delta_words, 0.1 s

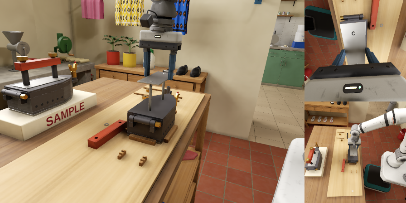R 25 130 597, 0 100 0, -93 0 38, 63. Camera 1139, 2 34 94, 100 -5 0

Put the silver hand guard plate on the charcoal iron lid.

R down 6 close 5
